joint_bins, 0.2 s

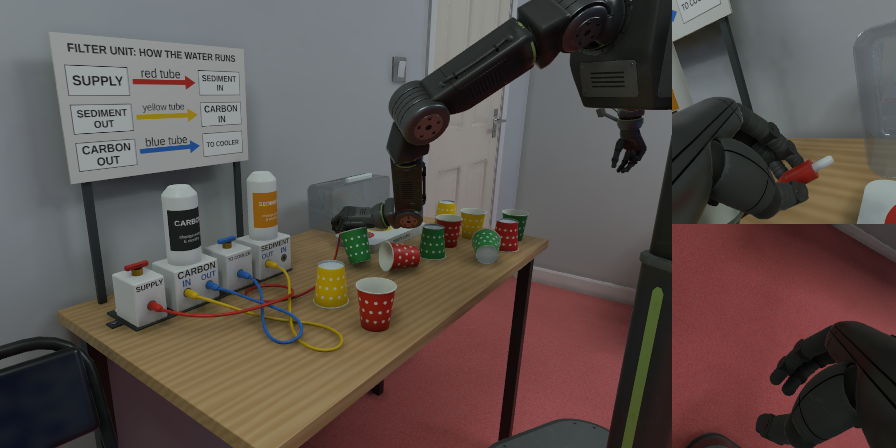R joints 20 87 -47 123 62 -77 132, 344 -382 205, 0 42 -91, 0 -91 -42, 24, tips 13 21 105, 20 58 105, 5 58 105, -8 34 56, -18 32 50. L joints 36 53 -93 77 -25 -71 171, 497 453 66, 66 17 -73, -29 -84 -46, 9, tips 13 -27 105, 21 -48 106, 5 -49 105, -8 -36 47, -18 -35 43. Torso joints 837. Base. Camera -587 967 418, 88 -40 -27, -42 -91 1

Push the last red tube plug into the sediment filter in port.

128 128 128 128 128 128 128 77 128 128 128 128 128 128 128 128 128 128 128 128 128 128 128 130 135 131 138 136 131 117 0 128 128 128 128 128 128 128 128 128 128 128 128 128 128 128 128 128 128 128
